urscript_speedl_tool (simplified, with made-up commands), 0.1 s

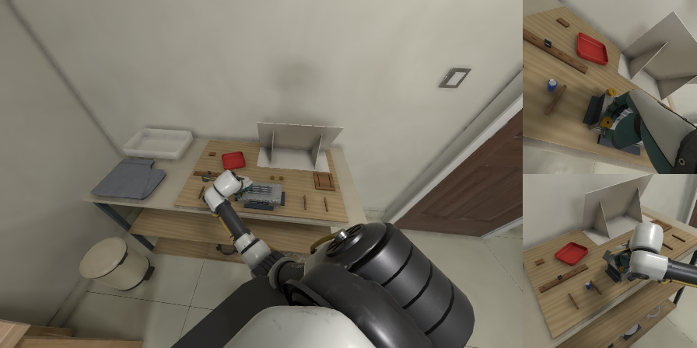R -95 639 493, 0 100 -1, 28 0 96, 15, tips 15 32 124, 23 63 125, 6 61 124, -9 40 59, -21 39 54. Base. Head -39 45. Camera 719, 0 72 70, 100 0 0

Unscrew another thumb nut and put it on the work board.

speedl(in_tool([-0.005, -0.001, -0.001, 0.06, -0.03, -1.92]), a=5)
rq_move(253)
set_thumb([-0.010, -0.010, 0.010])
set_index([0.000, 0.000, 0.000])
set_middle([0.000, 0.000, 0.000])
set_ring([-0.009, 0.009, -0.007])
set_little([0.000, 0.000, 0.000])
set_base([0.000, 0.000, 0.00])
set_head([0.00, 0.00])
